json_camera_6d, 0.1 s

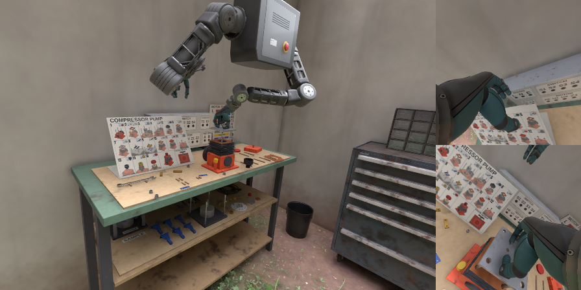R 19 -88 1162, -3 96 27, -72 -22 66, 18, tips 17 24 107, 17 69 108, 6 45 62, -10 44 55. L -213 -281 1214, -6 97 24, 91 15 -40, 58, tips 15 -10 125, 23 -83 125, 6 -83 126, -10 -40 66. Base. Camera 425, 6 -97 -24
{"right": {"position": [0.019, -0.088, 1.162], "rotation": [-0.697, 0.174, -0.696, -0.716, -0.216, 0.664], "gripper": 0.018, "thumb": [0.017, 0.024, 0.107], "index": [0.017, 0.069, 0.108], "middle": [0.006, 0.045, 0.062], "ring": [-0.010, 0.044, 0.055]}, "left": {"position": [-0.213, -0.281, 1.214], "rotation": [0.421, -0.193, 0.887, 0.905, 0.154, -0.396], "gripper": 0.058, "thumb": [0.015, -0.010, 0.125], "index": [0.023, -0.083, 0.125], "middle": [0.006, -0.083, 0.126], "ring": [-0.010, -0.040, 0.066]}, "base": [0.000, 0.000, 0.000]}

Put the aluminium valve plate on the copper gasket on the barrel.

{"right": {"position": [0.018, -0.081, 1.164], "rotation": [-0.704, 0.178, -0.688, -0.709, -0.223, 0.669], "gripper": 0.003, "thumb": [0.020, 0.052, 0.092], "index": [0.025, 0.037, 0.085], "middle": [0.006, 0.045, 0.062], "ring": [-0.010, 0.043, 0.055]}, "left": {"position": [-0.213, -0.281, 1.214], "rotation": [0.421, -0.193, 0.887, 0.905, 0.154, -0.396], "gripper": 0.058, "thumb": [0.015, -0.009, 0.125], "index": [0.024, -0.084, 0.125], "middle": [0.006, -0.083, 0.126], "ring": [-0.010, -0.041, 0.066]}, "base": [0.000, 0.000, 0.000]}
